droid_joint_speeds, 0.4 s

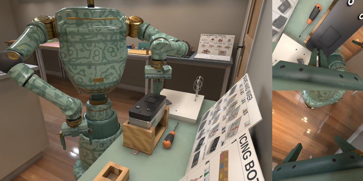R joints 77 24 -125 91 -130 57 -113, 386 -140 717, 0 0 -100, 0 100 0, 110. L joints 66 46 -61 108 118 -128 -97, 453 231 973, -1 -1 -100, -30 -95 1, 7. Torso joints 357. Base. Camera 1118 -67 1283, -88 27 -38, 29 96 0

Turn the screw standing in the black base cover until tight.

[0.00, 0.00, 0.00, 0.00, 0.00, 0.00, 0.00, 0.00, -0.09, -0.03, 0.12, 0.01, 0.02, -0.11, -0.80, 1.00, 0.000, 0.000, 0.000, 0.000]
